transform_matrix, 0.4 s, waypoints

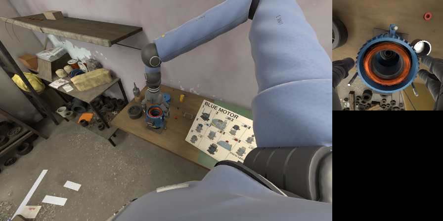R 596 -125 153, -1 3 -100, -63 -78 -2, 128, tips 0 -76 176, 15 74 178, -15 74 178. Base. Head -20 49. Camera 130 -32 713, 61 -22 -76, -34 -94 0
matrix: 0.778 -0.628 -0.007 0.596 -0.628 -0.778 0.032 -0.125 -0.026 -0.021 -0.999 0.153; gripper: 0.128; thumb: 0.000 -0.076 0.176; index: 0.015 0.074 0.178; middle: -0.015 0.074 0.178
base: 0.000 0.000 0.000
head: -0.345 0.855

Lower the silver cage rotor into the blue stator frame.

matrix: 0.778 -0.628 -0.007 0.596 -0.628 -0.778 0.032 -0.126 -0.026 -0.021 -0.999 0.203; index: 0.015 0.075 0.178; middle: -0.015 0.075 0.178
head: -0.343 0.853
